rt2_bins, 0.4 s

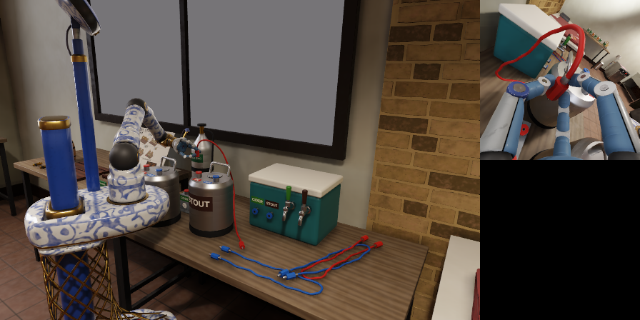R 443 294 333, 52 -83 -18, -84 -54 7, 21, tips 0 -16 149, 17 11 148, -13 16 147. Base. Camera -71 -1327 752, 41 87 -26, 91 -42 1

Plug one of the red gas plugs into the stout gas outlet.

0 124 121 69 128 120 134 244 128 128 128 128 128 128 128 128 128 128 128 128
